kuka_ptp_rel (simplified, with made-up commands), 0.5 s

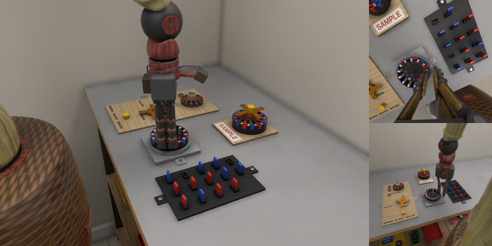R joints -21 4 35 120 1 21 -149, 389 138 60, 0 0 -100, -19 -98 0, 14. Torso joints 258. Camera 335 -479 471, 13 85 -51, 99 -16 -1

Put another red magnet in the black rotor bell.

PTP_REL {A1 9.96, A2 -0.82, A3 -0.78, A4 -0.17, A5 0.98, A6 1.83, A7 22.56}
GRIP(14.0)
